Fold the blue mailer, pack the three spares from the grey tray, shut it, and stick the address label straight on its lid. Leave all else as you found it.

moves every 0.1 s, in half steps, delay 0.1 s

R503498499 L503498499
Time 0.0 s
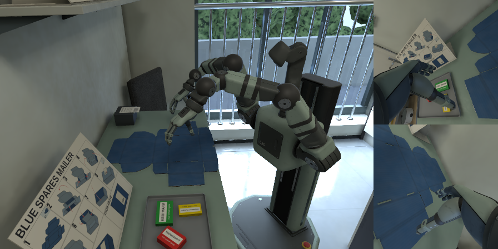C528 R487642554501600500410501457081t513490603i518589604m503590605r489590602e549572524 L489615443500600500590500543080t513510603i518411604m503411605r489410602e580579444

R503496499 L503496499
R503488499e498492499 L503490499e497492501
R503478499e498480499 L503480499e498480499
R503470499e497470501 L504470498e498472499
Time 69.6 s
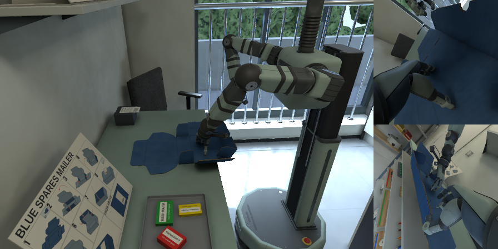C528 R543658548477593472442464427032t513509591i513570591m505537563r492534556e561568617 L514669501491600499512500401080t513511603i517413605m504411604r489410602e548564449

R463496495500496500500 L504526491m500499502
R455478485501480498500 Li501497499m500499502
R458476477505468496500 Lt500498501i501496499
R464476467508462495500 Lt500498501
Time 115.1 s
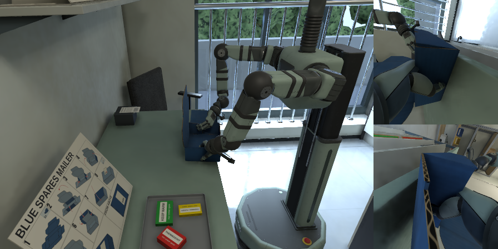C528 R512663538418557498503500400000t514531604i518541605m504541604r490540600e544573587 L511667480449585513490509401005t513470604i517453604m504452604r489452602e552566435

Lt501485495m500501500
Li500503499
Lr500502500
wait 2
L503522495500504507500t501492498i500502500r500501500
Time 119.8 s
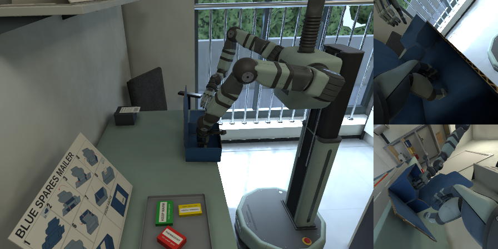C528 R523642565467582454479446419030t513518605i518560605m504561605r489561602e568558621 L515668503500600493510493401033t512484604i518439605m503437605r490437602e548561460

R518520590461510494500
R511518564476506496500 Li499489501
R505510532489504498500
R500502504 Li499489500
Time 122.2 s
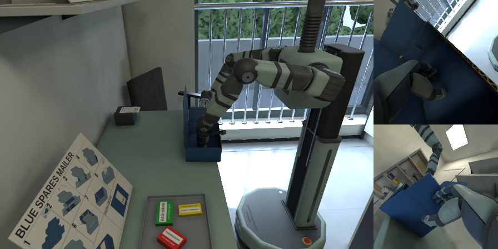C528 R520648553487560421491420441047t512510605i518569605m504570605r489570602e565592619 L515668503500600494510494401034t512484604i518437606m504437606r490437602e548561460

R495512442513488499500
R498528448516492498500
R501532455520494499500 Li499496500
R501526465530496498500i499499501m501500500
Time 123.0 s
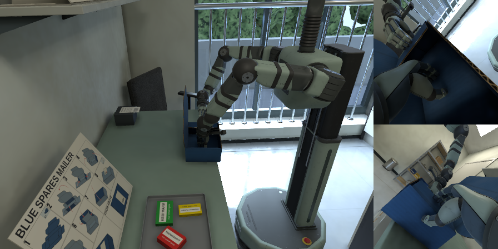C528 R520654536497582442496442419048t512509604i517569606m503570605r489570602e553577607 L515668503500600494510494401034t512484604i517436605m504437605r490437602e548561460

R499508487540500497500i500501500
R500510488540500497500i500501500
R500510493532500499500 Lm499500501
R500506496517500499500 Li500498502
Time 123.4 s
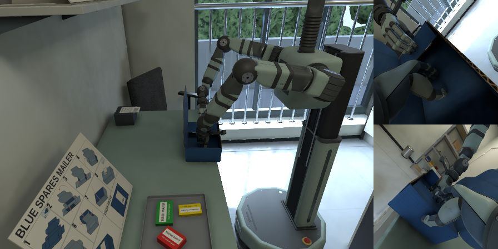C528 R519657535498595469495469405048t512509604i518569605m504570605r489570602e549563598 L515668503500600494510494401034t512484604i517436605m504437605r490437602e548561460

Rm500499500
hold
Li500498501
R499504494506500499500t500504500i500496500m500499500r500497500
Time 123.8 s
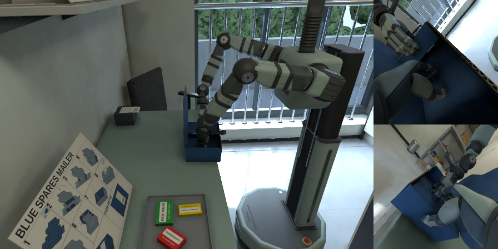C528 R520657535498597476495476403048t512509604i518570605m504570605r489570602e549560595 L515668503500600494510494401034t512484604i517437606m503438606r490437602e548561460

R499510490517500499500t500505500i500495500r500495500 Li500498500
R499516490524500499500i500498500 Lm501500499
R500522493527500499500t500508500i500498500m500498500r500496500
R500524496524500499500t501508499
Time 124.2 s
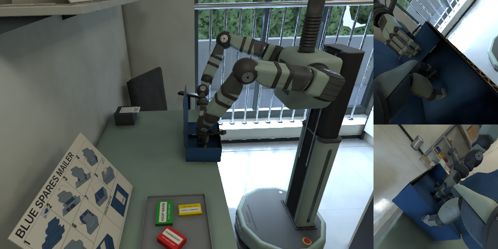C528 R519659534499599486495486401045t512510605i518567605m504570605r489566602e548557590 L515668503500600494510494401034t512484604i518437606m503438605r490437602e548561460

R500524500517500499500t501508499i500497500m500497500r500498500
R499524502513500499500t501508499i500496500r500498500
R501522503t501509499i500494500m500497500 Li500499501
R501520503t500509499i500494499m500496499
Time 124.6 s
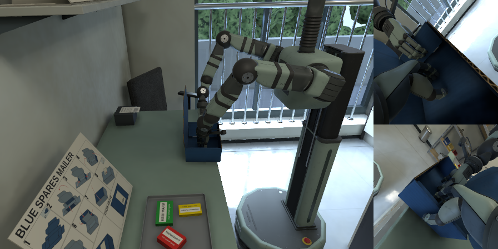C528 R519664535500600500495500400040t513514604i518566605m504567605r489564602e546556583 L515668503500600494510494401034t512484604i518437605m504438605r490437602e548561460

R502518504t500510498i500494499m500496499r500498500
R501514506t500511498i500493499m500496499
R500510504t501511498m500497500
R501506503t501511498i500493499m500497500r500498500
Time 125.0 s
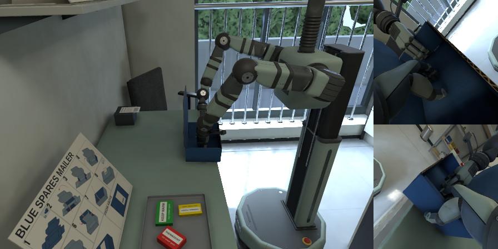C528 R520667536500600501495501400029t513520603i518561604m504563604r489562602e545558583 L515668503500600494510494401034t512484604i518437605m504438605r490437602e548561460

R501504503t501511498i500493499m500496500
R501504506t501512497i500491498m500496499r500498500
R501504506t501513497i499490498m500495499r500498500
R501504506t501514497i499488498m500494499r500497500 Li500500501
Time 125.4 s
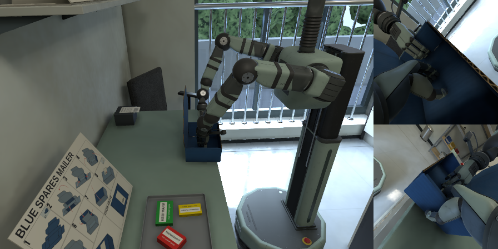C528 R520667537500600500495500400025t513523603i518560605m504561605r489560602e545559583 L515668503500600494510494401034t512484604i518437605m504438605r490437602e548561460

Rt501514496i499488497
Rt501515495i500487497m500493498r500497499
Rt501516495i500486497r501496499
Rt501517495
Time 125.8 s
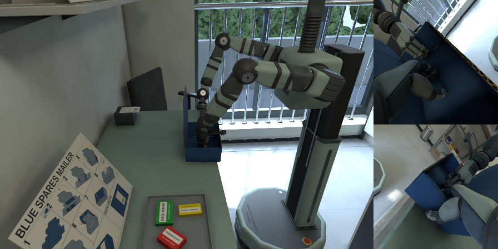C528 R520667537500600500495500400023t513524603i517559605m504560605r489559602e545559584 L515668503500600494510494401034t512484604i518437606m504438605r490437602e548561460

Rt502518494i500485496m500493498 Li500501500
Rt502520493
hold
Rt502522492i499484495m500492498r500496499
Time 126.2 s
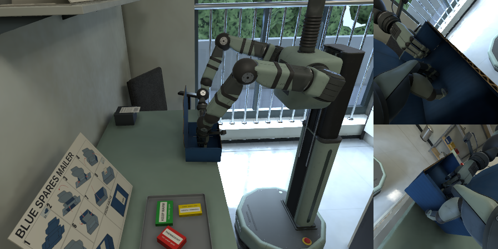C528 R520667537500600500495500400022t513524603i518559605m503559605r490559602e545559584 L515668503500600494510494401034t512484604i518437605m504438605r490437602e548561460

Li500501500
Rt502523491i499483495m500492497
R501506503t502525490i499481494m500490497
hold
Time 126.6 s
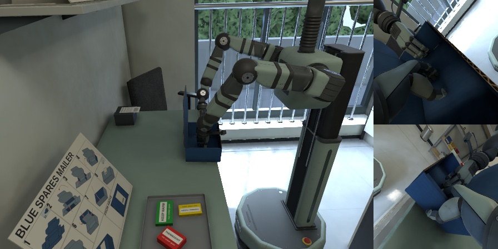C528 R520667538500600500495500400019t513526603i518557605m503558605r490557602e546559584 L515668503500600494510494401034t512484604i518437605m504438605r490437602e548561460

hold
hold
Rt503523490i500485495m501493498r500498500
hold
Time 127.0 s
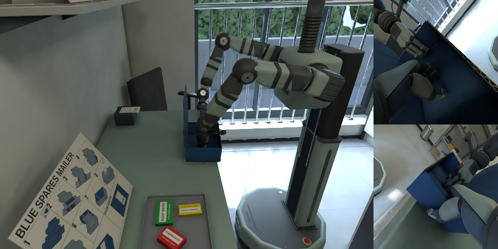C528 R520667539500600501495501400011t512529603i517552604m503553604r490555601e546559584 L515668503500600494510494401033t512484604i518437605m504438605r490437602e548561460

Li500501501
hold
Rt502521491i499489496m500496499r500498500
Rt502517494i499491497m500497499r500499500
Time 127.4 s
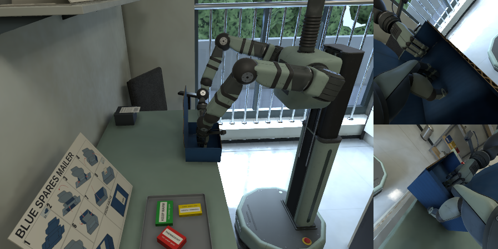C528 R520668539500600501495501400004t513532602i518549603m504550603r490553601e546559584 L515668503500600494510494401033t512484604i518438605m504438605r490437602e548561460

Rt501506498i499496499m500499500 Li500499501
R498500492499500502500t500500499i500500499m500501500r500501500
R484500495497500508500
R468498498496500517500r500499500
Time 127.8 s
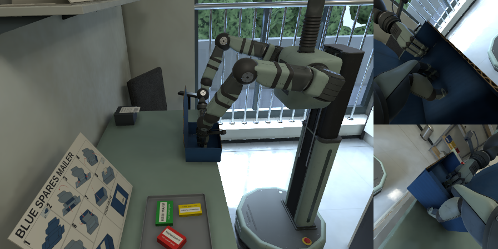C528 R519668539499600501495501400007t513530602i518549603m504550603r490552601e546559584 L515668503500600494510494401033t512484604i518438605m504438605r490437602e548561460

R458498502495500526500r500499500
R461500501496498528500i500499500m500499499 Li501500501
R477500499497500519500t499498502i499505502m499503502r500500501
Rt500501501i499503502m500502502r500498501
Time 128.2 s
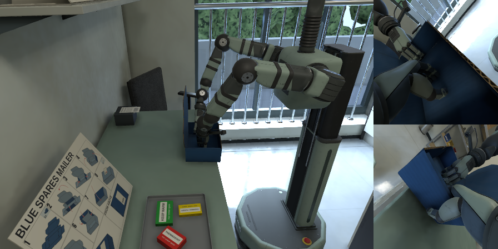C528 R511668539482598498496497400008t514529602i518550603m504550603r490552601e545560585 L515668503500600494510494401033t512484604i518438605m504438605r490437602e548561460

Rt500506499i499500500m500501501
Rt500497501i500502501m500502501r500503500 Li500499501
Rt499495501
Rt499494502
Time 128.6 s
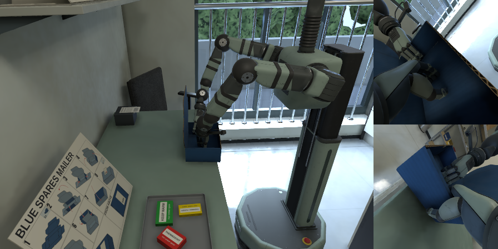C528 R511668539480598497495496400012t513528604i518552605m504553605r490552602e546561586 L515668503500600494510494401033t512484604i518438605m504438605r490437602e548561460

Rt500497501
R503500495 Li499499501
hold
hold
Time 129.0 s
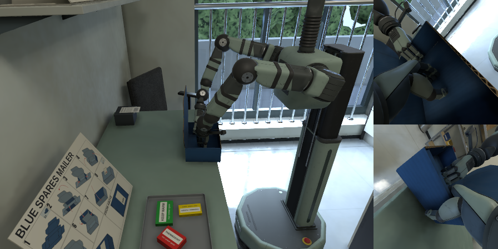C528 R511668539480598497495496400018t513524605i518554605m503554605r490555602e545561586 L515668503500600494510494401033t512484604i518438606m504438605r490437602e548561460

Rt500501500
hold
R500500500499498509500t500505500i500497500m500497500r500498500
R503504499498496529500t500504499i500498500m500499500r500495500 Li500499501
R506506499495496544500t501512496i500493498m500497499
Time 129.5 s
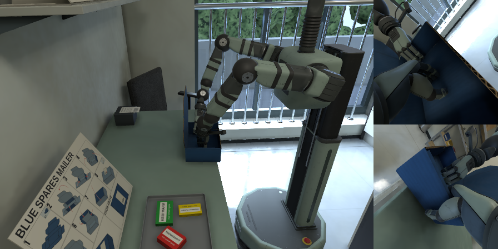C528 R511668539478597497496496400016t513525605i518554605m503554605r490554602e546560586 L515668503500600494510494401033t512484604i517438606m504438605r490437602e548561460

R507508500496498547500t502520492i499489496m500495497r500494500
R504516500497498538500t502523491i499489496m500494498
R506536499499496521500t501523491i499492497m500495498
R507550500 Li501498500
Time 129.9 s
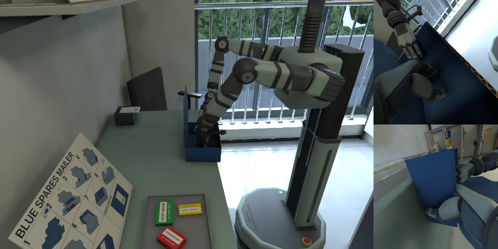C528 R510667539450586493499491400007t516528604i517545603m503548603r490548602e546564589 L515668503500600494510494401033t512484604i517438606m504438605r490437602e548561460

R498502499500500500500t500522492i500496499 L498502499500500500500
R496502500500500500500t500522491
Ri500494498r500497499
Rm500499500
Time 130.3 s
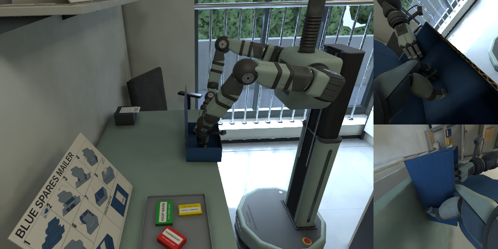C528 R509668538451587494497492400005t514529604i517546604m503548603r490548602e546564589 L515668503500600495510495401033t512484604i518439605m504438605r490437602e548562460

Ri500494497 Li499497500
Rt501519492 Li499499500
R504502500498494506500t500509497i500497499r500498499 L502472497497496501500t500497500i499502500m500503500r500503500
R504498500500488512500t499500500i500500501m500500499r501500500 L503430495494490498500t500496500m499500500
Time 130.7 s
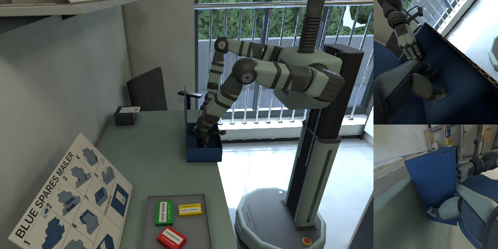C528 R509668538450586494498491400005t514529604i517546604m503548604r490548602e546564589 L515668503500600494510494401033t512484604i518439605m504438605r490437602e548561460

R505486503501488506500t500499500i500501500r500501500 L506396487t501487498i500508499m500503500
R505468503500494493500m500501500 L507386474500502500500t502478494i500513497m500506499
R510444499499500480500t500500499i500501499m500502500r500502500 L506414439504516500500t500501500i500501500m500500501
R517424496501500469500t500499500i500502500m500502501r500502500 L503456400510528499500i500495501m500500501
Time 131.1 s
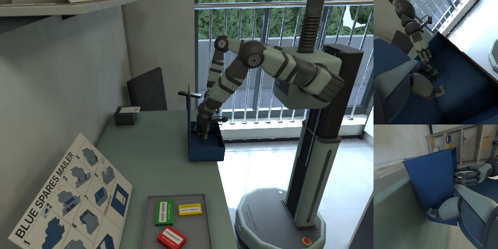C528 R510664539450586490504491400009t514527605i517548604m503548603r490549602e546561589 L516649500501600492513492401017t513473603i517445604m504441605r490440602e554544458

R522420495502500463500t500496500i500506501m500506501r500504499 L503508392513530499500m500498501
R522426495505502463500t499491500i500510501m500510501r500511500 L503550414510524499500
R521438504504514460500t499489500i500512501m500512501r500510499 L504582450504516500500t500502501i500499500
R522448517503528459500t499493500m500508501r500510500 L504598483
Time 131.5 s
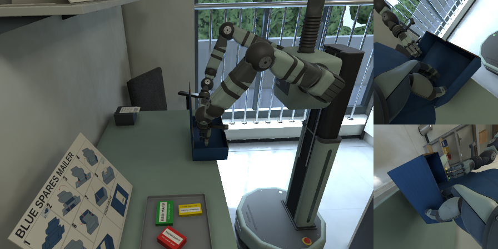C528 R514649538473596493501493400018t514523605i517553605m503554604r490554602e552544588 L516648480500600499494499400026t513480604i517441605m503441605r490440602e554547445

R522450524500538460500i500506501r500504500 L504578500
R524452525500542460500 L502536504
R521466516498532470500m500501500
R511484505499514487500
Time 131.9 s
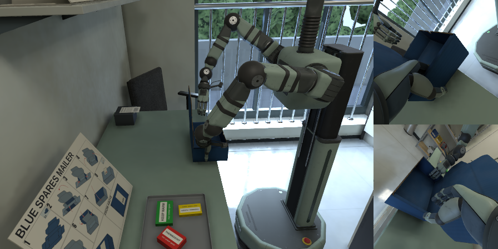C528 R520638542502600497474498403034t513516605i517562606m503562605r490563602e559535590 L516664478500600499491499400027t513480605i517441605m504441605r490440602e550560444

L503500499
hold
R500500500500500500500
hold
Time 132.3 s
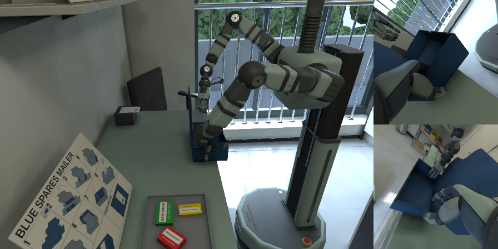C528 R521636543508600496468499405034t513516605i517563606m503563605r490563602e560533591 L516664478500600499491499400027t513480605i517441605m504441605r490440602e550560444

hold
L503498502
hold
hold
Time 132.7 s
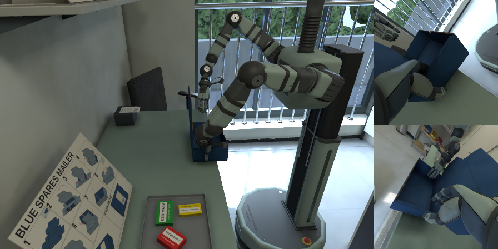C528 R521636543508600496468499405034t513516605i517563606m503563605r490563602e560533591 L516664478500600499491499400027t513480605i517441605m504441605r490440602e550560445

L504498500t500499500m500501500
R506498502501498498500 L522498502501494498500t500496500i500504500m500504500r500504500
R509498504501496498500 L539498506501490498500t500494500i500505500m500505500r500505500
R511498505501496498500 L539496506500490500500i500505500m500505500r500505500
R511498505501496498500 L528498504500494500500t500495500i500505500m500506500r500505500
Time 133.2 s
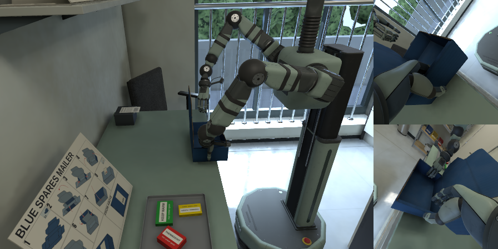C528 R522636543509600497470499405034t513516605i517563606m503563605r490563602e560533591 L520664479501600500495500400021t513477605i517444605m504444606r490443602e551557444

R509498504500496500500 L516498501t500495500i500505500m500506500r500505500
R508498503500496500500 Lt500495500i500505500m500506500r500505500
R506498502501496498500 Lt500495500i500506500m500506500r500505500
R506498502 Lt500495500i500506500m500506500r500505500
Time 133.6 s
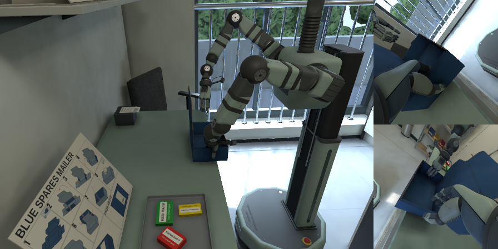C528 R523636544509600497472500404034t513516605i517563606m503563605r490563602e561533592 L524663480501600500498500400009t513472605i517449606m504450606r490449602e551555444

Lt500494498i500503499m500502499r500506500
L500500500t502482493i500508496m500504497r500505500
R488498500 L488502500t503472486i499514493m500507495
R474498500 L474500500t504470484i499516492m500508495r501505498
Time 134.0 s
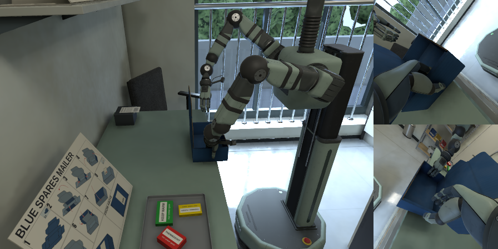C528 R524636545510599498473501404034t513516605i517563606m503563605r490563602e561532591 L524663480501600500497500400005t513470605i518452605m503452606r489454603e551555444

R462500499 L460500500i499517493m501510496r501507497
R455500499 L452500500
R455498499 L452498500i499517492m501509496r501506497
R455498499 L455498499t502472485r501504498
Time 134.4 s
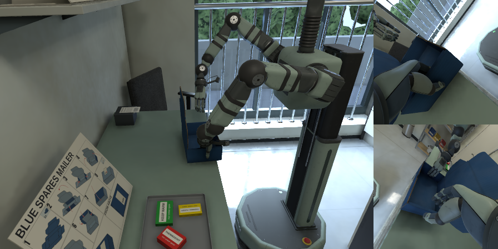C528 R516636545510599498473501404034t513516605i517563606m503563605r490563602e558536590 L516663480501600500497500400003t514468604i518451606m504453605r490455602e550559444

R461498501 L461500501
R468498501 L467500500
R484498499 L481498500
R497500498
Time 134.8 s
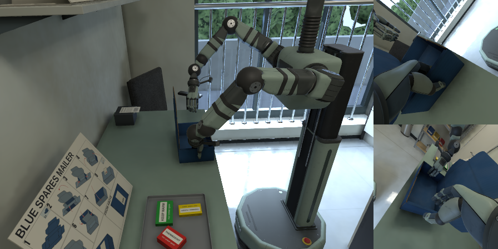C528 R507636545510599498473501404034t513516605i517563606m503563605r490563602e555540589 L507663480501600500497500400003t515469604i521453605m503454605r490455602e549565445

hold
R503498499 Lt500471485
hold
hold
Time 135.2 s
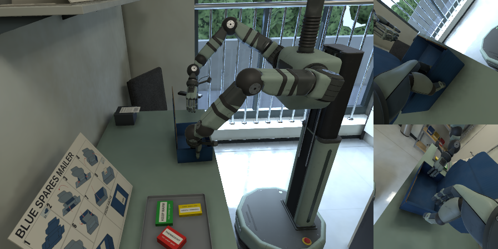C528 R506636545510599498473501404034t513516605i517563606m503563605r490563602e555540589 L506663480501600500497500400003t515469604i521453605m503454605r490455602e549565445

R503498502
R502498504
R502498504
hold
hold
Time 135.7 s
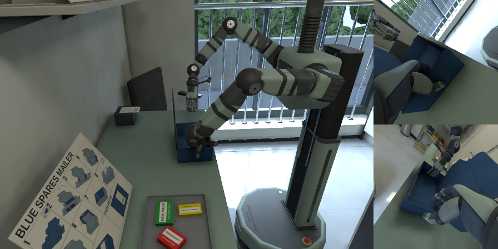C528 R506636545510599498473501404034t513516605i517563606m503563605r490563602e555540589 L506663480501600500497500400003t515469604i521453605m503454605r490455602e549565445

R503498499
B503506502
B509518507
L500500496502500501500t499471485i496517492 B515533513
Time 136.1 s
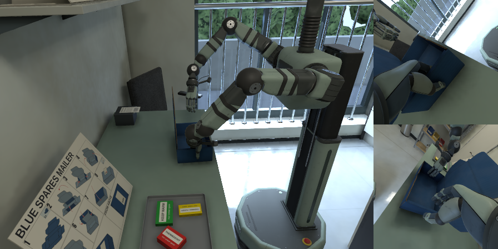C528 R506636544510599497474500403034t513516605i517563606m503563605r490563602e554540588 L506663478500600499498499400003t515469604i521453605m503454605r490455602e549565444

B520544518
B522548520
R502498494500500500500 B522546519
Li503517493 B518539516
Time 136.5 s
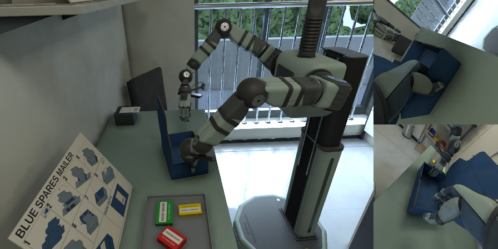C528 R496636516510599499479501402034t513516605i517563606m503563605r490563602e544540567 L499664451500600501503501400003t513468604i514452605m503454605r490456602e546566422

B512527510
B506512505
hold
hold
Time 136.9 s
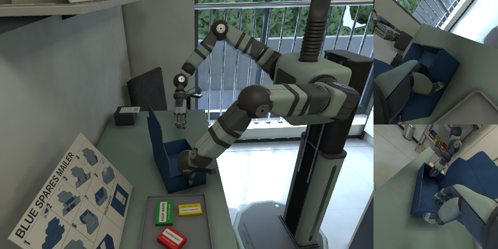C528 R493636502510599499482501402034t513516605i517563606m503563605r490563602e537540552 L497663437500600501506501400003t513468604i513451605m503454605r490457601e543565407

hold
L501500498
Lt500472486i503519492r500502499
hold
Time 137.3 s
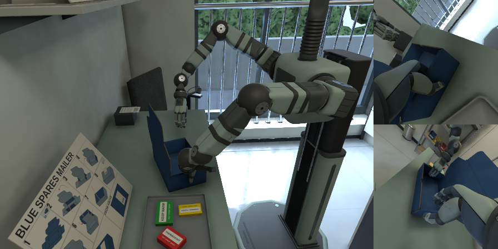C528 R493636504510599498482500402034t513516605i517563606m503563605r490563602e537540552 L498663439500600500506500400003t513468604i514451605m503454605r490457601e544566407

hold
R503498502
hold
hold
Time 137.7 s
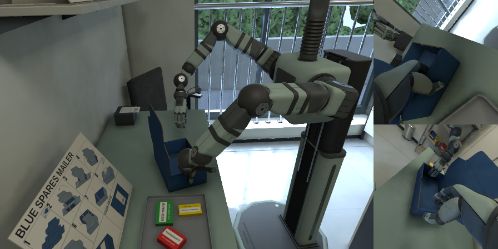C528 R493636504510599498482500402034t513516605i517563606m503563605r490563602e537540552 L497663439500600500506500400003t514468604i517451606m503454605r490457601e544565407

L503498499500506500500
L503498499500514500500t498472485i500520490
L501498498500518500500
L500498500500518500500
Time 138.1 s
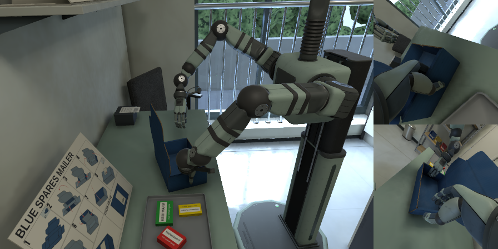C528 R493636504510599498482500402034t513516605i517563606m503563605r490563602e537540552 L497663438500600500500500400003t514468604i516451606m503454605r490457601e543566407

L502498501500516500500
L503498502499516502500
L502498501499518502500
L502498501500518500500t497473486r499500500
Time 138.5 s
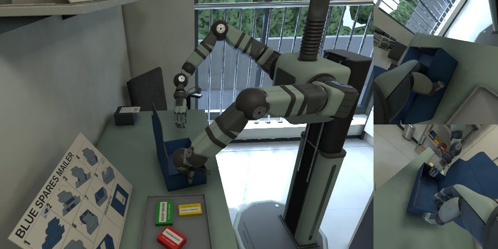C528 R493636504510599498482500402034t513516605i517563606m503563605r490563602e537540552 L497663438500600500488500401003t514468604i515451605m503454605r490458601e543569409

hold
L502498501500504500500
Lt496473486m501507497r501502499
hold
